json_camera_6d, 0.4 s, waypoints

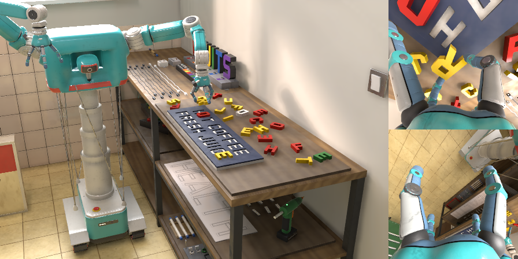R -670 -301 2021, 1 92 40, 94 -15 31, 126, tips 0 -73 123, 72 0 123, 0 72 123, -72 0 123. L 41 -152 2278, 2 92 38, -94 15 -30, 55, tips 0 34 123, 99 0 105, 0 -34 123, -99 0 106. Base. Camera 844, -2 -92 -40
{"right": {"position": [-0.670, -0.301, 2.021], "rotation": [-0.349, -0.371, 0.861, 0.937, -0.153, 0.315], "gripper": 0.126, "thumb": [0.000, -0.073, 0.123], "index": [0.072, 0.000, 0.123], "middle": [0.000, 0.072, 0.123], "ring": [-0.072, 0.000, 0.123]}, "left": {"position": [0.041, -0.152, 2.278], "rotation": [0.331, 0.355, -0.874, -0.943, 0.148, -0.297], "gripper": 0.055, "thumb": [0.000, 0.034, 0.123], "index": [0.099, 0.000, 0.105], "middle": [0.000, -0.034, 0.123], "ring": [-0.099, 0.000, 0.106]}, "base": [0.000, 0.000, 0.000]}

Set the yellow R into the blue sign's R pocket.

{"right": {"position": [-0.670, -0.301, 2.021], "rotation": [-0.349, -0.370, 0.861, 0.937, -0.153, 0.314], "gripper": 0.126, "thumb": [0.000, -0.073, 0.123], "index": [0.072, 0.000, 0.123], "middle": [0.000, 0.072, 0.123], "ring": [-0.072, 0.000, 0.123]}, "left": {"position": [-0.025, -0.115, 2.196], "rotation": [0.322, 0.349, -0.880, -0.946, 0.144, -0.290], "gripper": 0.041, "thumb": [0.000, 0.025, 0.121], "index": [0.100, 0.000, 0.105], "middle": [0.000, -0.019, 0.119], "ring": [-0.101, 0.000, 0.104]}, "base": [0.000, 0.000, 0.000]}
